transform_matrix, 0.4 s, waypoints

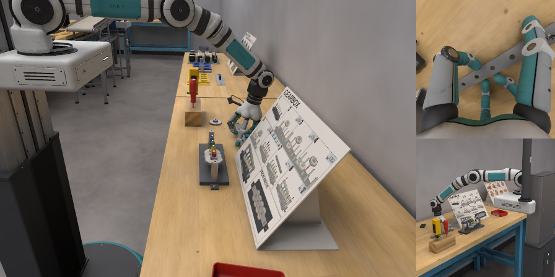R 643 268 864, -23 -1 -97, 97 3 -23, 33, tips 0 -26 133, 92 -30 144, 14 20 132, -14 19 132, -90 -30 144. Base. Camera 481 -791 1372, 2 90 -44, 100 -1 3
matrix: -0.031 0.973 -0.227 0.643 1.000 0.030 -0.008 0.268 -0.001 -0.227 -0.974 0.864; gripper: 0.033; thumb: 0.000 -0.026 0.133; index: 0.092 -0.030 0.144; middle: 0.014 0.020 0.132; ring: -0.014 0.019 0.132; little: -0.090 -0.030 0.144
base: 0.000 0.000 0.000

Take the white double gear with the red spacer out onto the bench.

matrix: -0.040 0.978 -0.207 0.636 0.999 0.039 -0.007 0.261 0.001 -0.207 -0.978 0.924; gripper: 0.041; thumb: 0.000 -0.028 0.132; index: 0.111 -0.036 0.130; middle: 0.017 0.024 0.133; ring: -0.016 0.023 0.133; little: -0.111 -0.036 0.130
